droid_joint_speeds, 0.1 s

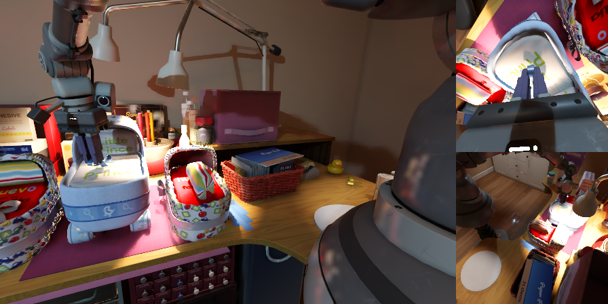R joints -8 69 -37 56 29 59 54, 688 -121 207, 4 -17 -98, 96 28 -1, 11. Torso joints 207. Camera 179 246 373, 36 -90 -26, -92 -38 2

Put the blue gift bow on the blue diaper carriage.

[0.01, 0.07, 0.02, -0.03, 0.01, -0.04, 0.02, 0.90, 0.000]
